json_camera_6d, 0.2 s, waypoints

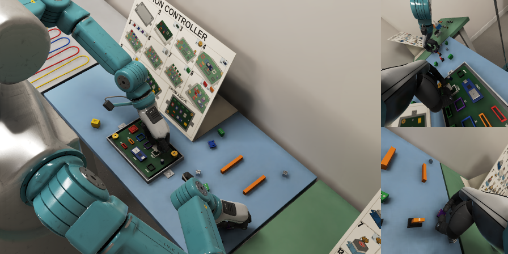R 105 260 1218, 1 62 78, 100 -7 3, 4, tips 18 32 107, 18 58 108, 7 43 72. L -93 57 1329, 1 64 77, -69 -55 46, 4, tips 18 -33 107, 18 -59 109, 6 -45 63. Base. Camera 1917, 1 -63 -78
{"right": {"position": [0.105, 0.260, 1.218], "rotation": [-0.072, -0.781, 0.620, 0.997, -0.065, 0.034], "gripper": 0.004, "thumb": [0.018, 0.032, 0.107], "index": [0.018, 0.058, 0.108], "middle": [0.007, 0.043, 0.072]}, "left": {"position": [-0.093, 0.057, 1.329], "rotation": [-0.721, 0.537, -0.437, -0.692, -0.553, 0.463], "gripper": 0.004, "thumb": [0.018, -0.033, 0.107], "index": [0.018, -0.059, 0.109], "middle": [0.006, -0.045, 0.063]}, "base": [0.000, 0.000, 0.000]}

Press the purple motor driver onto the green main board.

{"right": {"position": [0.105, 0.260, 1.218], "rotation": [-0.072, -0.781, 0.620, 0.997, -0.065, 0.034], "gripper": 0.000, "thumb": [0.019, 0.038, 0.104], "index": [0.020, 0.051, 0.105], "middle": [0.007, 0.043, 0.069]}, "left": {"position": [-0.093, 0.060, 1.331], "rotation": [-0.756, 0.507, -0.415, -0.655, -0.579, 0.485], "gripper": 0.000, "thumb": [0.018, -0.038, 0.103], "index": [0.020, -0.050, 0.105], "middle": [0.006, -0.045, 0.063]}, "base": [0.000, 0.000, 0.000]}
